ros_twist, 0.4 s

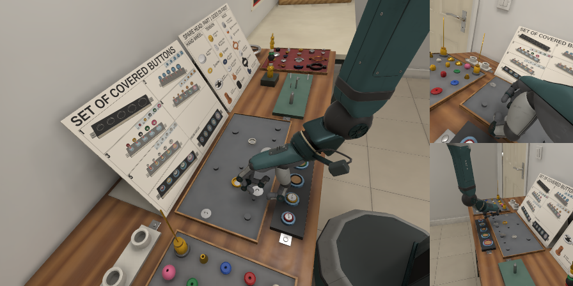R 399 407 43, -4 40 -91, 91 38 13, 14, tips 17 26 106, 17 68 108, 6 43 74. Camera 253 643 474, 55 -49 -68, -74 -67 -12

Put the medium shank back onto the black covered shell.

twist: {linear: {x: 0.121, y: 0.129, z: -0.001}, angular: {x: -0.47, y: -0.14, z: 0.44}}
gripper: {position: 0.014}
thumb: {thumb_x: 0.000, thumb_y: 0.000, thumb_z: 0.000}
index: {index_x: 0.000, index_y: 0.000, index_z: 0.000}
middle: {middle_x: 0.000, middle_y: 0.000, middle_z: 0.000}
